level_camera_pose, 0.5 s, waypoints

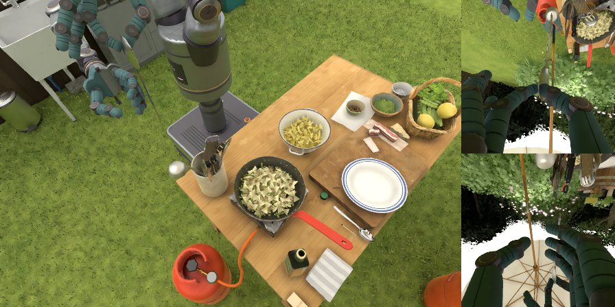R -423 620 614, 63 0 -78, 78 1 63, 35, tips 0 -33 232, 37 30 235, 0 30 235, -37 30 235. L -321 377 603, 7 66 -75, 96 17 23, 0, tips 0 15 229, 37 -124 232, 0 -9 231, -37 -125 232. Camera 1091, -9 84 54, 99 10 0
R394655403563500422578501563035t500500500i500500500m500500500r500500500 L420594401507566425596517523000t500500500i500500500m500500500r500500500

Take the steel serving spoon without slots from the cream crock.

R412655411563500423577501563035i500500499m500500499r500500499 L420594401507565425596517523000t500480490m500533482
